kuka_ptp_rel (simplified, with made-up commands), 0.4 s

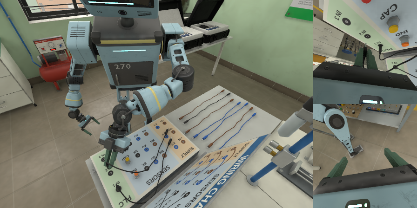R joints -6 31 -12 46 121 -52 34, 75 -374 481, 27 63 -73, 90 -44 -5, 110. L joints 107 2 -100 70 58 -51 53, 629 -107 942, 55 -32 -77, 51 86 0, 12. Torso joints 454. Base. Camera 902 30 1512, -72 12 -69, 14 99 3

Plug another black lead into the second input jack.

L: PTP_REL {A1 -1.26, A2 -0.55, A3 -0.45, A4 -1.77, A5 -0.55, A6 1.24, A7 -0.52}
L: GRIP(0.0)
